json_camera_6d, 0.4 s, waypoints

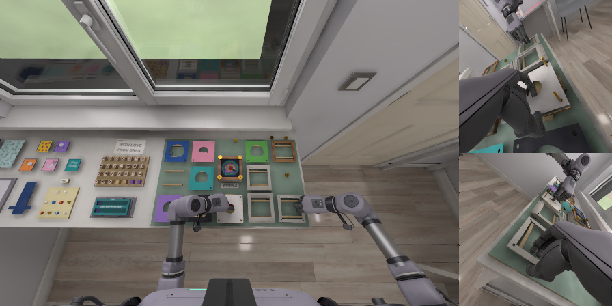R 353 269 738, 0 36 93, -100 -2 1, 25, tips 15 27 125, 22 67 125, 5 66 125, -11 40 66, -27 38 60. L -39 268 739, 1 41 91, -98 18 -7, 19, tips 15 -22 108, 23 -69 109, 5 -44 66, -12 -41 59, -27 -38 54. Base. Head 0 69. Camera 814, 0 -36 -93
{"right": {"position": [0.353, 0.269, 0.738], "rotation": [-0.027, 0.932, -0.362, -1.000, -0.025, 0.010], "gripper": 0.025, "thumb": [0.015, 0.027, 0.125], "index": [0.022, 0.067, 0.125], "middle": [0.005, 0.066, 0.125], "ring": [-0.011, 0.040, 0.066], "little": [-0.027, 0.038, 0.060]}, "left": {"position": [-0.039, 0.268, 0.739], "rotation": [0.190, 0.896, -0.402, -0.982, 0.178, -0.067], "gripper": 0.019, "thumb": [0.015, -0.022, 0.108], "index": [0.023, -0.069, 0.109], "middle": [0.005, -0.044, 0.066], "ring": [-0.012, -0.041, 0.059], "little": [-0.027, -0.038, 0.054]}, "base": [0.000, 0.000, 0.000], "head": [0.002, 1.198]}

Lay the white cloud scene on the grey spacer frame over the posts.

{"right": {"position": [0.353, 0.269, 0.738], "rotation": [-0.027, 0.932, -0.362, -1.000, -0.025, 0.010], "gripper": 0.024, "thumb": [0.015, 0.029, 0.125], "index": [0.022, 0.066, 0.125], "middle": [0.005, 0.065, 0.125], "ring": [-0.011, 0.040, 0.066], "little": [-0.027, 0.038, 0.060]}, "left": {"position": [-0.039, 0.269, 0.743], "rotation": [0.190, 0.897, -0.400, -0.982, 0.178, -0.067], "gripper": 0.005, "thumb": [0.016, -0.026, 0.108], "index": [0.023, -0.066, 0.108], "middle": [0.005, -0.044, 0.066], "ring": [-0.011, -0.041, 0.058], "little": [-0.027, -0.039, 0.054]}, "base": [0.000, 0.000, 0.000], "head": [-0.001, 1.198]}
